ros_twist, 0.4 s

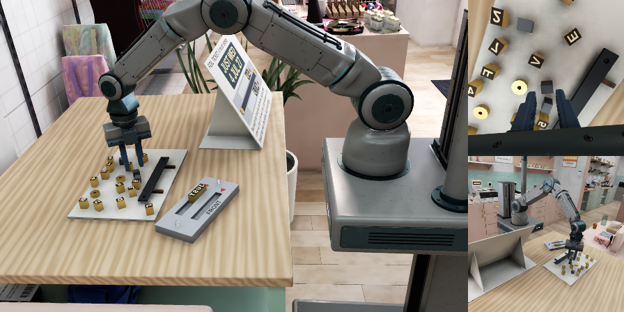R 667 -47 53, 0 1 -100, -87 -50 0, 26. Base. Camera 253 916 629, 13 -86 -49, -99 -11 -6

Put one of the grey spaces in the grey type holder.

twist: {linear: {x: -0.004, y: -0.004, z: -0.021}, angular: {x: 0.00, y: 0.00, z: 0.00}}
gripper: {position: 0.026}
cmd_vel: {linear: {x: 0.000, y: 0.000}, angular: {z: 0.000}}
